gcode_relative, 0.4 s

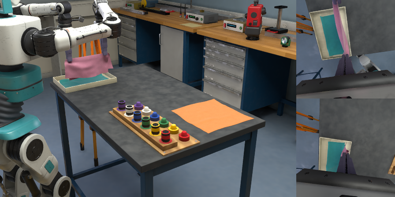R 546 -172 144, 0 0 -100, -52 -86 1, 3. L 375 -69 143, 0 -1 -100, -51 -86 1, 3. Base. Camera -955 -1218 628, 82 43 -39, 46 -89 -2

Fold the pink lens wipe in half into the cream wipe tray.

T1 G91 G1 X-0.3 Y2.0 Z-13.3 A0.0 B0.0 C0.0 S4.7
T2 G91 G1 X-0.1 Y2.0 Z-13.3 A0.2 B-0.1 C-0.4 S5.5
